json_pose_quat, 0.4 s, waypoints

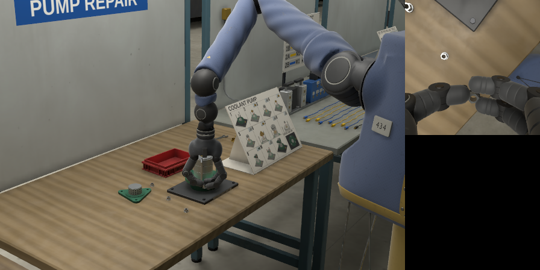R 310 -620 111, 1 0 -100, -79 61 -1, 2, tips 0 -15 159, 15 5 157, -15 15 161. Base. Camera 1313 795 883, -54 -78 -32, -82 57 1
{"arm": {"position": [0.310, -0.620, 0.111], "rotation": [0.004, -0.440, 0.898, -0.002], "gripper": 0.002, "thumb": [0.000, -0.015, 0.159], "index": [0.015, 0.005, 0.157], "middle": [-0.015, 0.015, 0.161]}, "base": [0.000, 0.000, 0.000]}

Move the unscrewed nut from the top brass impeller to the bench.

{"arm": {"position": [0.320, -0.603, 0.032], "gripper": 0.000, "thumb": [0.000, -0.009, 0.155], "middle": [-0.015, 0.007, 0.157]}}
